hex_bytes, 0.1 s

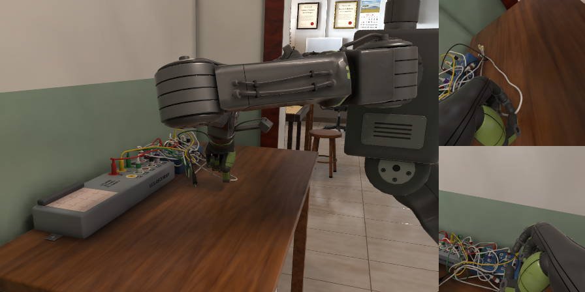R 49 111 1145, -50 76 -42, -86 -39 33, 13, tips 17 27 106, 17 67 108, 6 44 75, -10 40 66, -22 39 60. L 20 316 915, -1 100 -1, 0 -1 -100, 0, tips 18 -38 107, 19 -51 108, 7 -45 63, -10 -43 56, -22 -42 51. Base. Camera 333, 0 23 97, 100 -1 0

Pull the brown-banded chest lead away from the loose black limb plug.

800800800800800800DD98008008008008008008008008008008008008008008008088917EA803817825FFF800800800800800800800800800800800800800800800800800800
